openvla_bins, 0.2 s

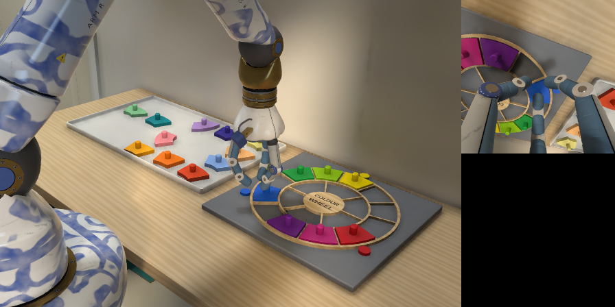R 51 46 949, 0 90 43, -58 -35 74, 22, tips 0 -19 147, 16 9 147, -16 9 146. Base. Camera 543, 3 -90 -44

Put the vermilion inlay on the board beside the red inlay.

97 112 158 129 125 128 39 128 128 128 128 128 128 128 128 128 128 128 128
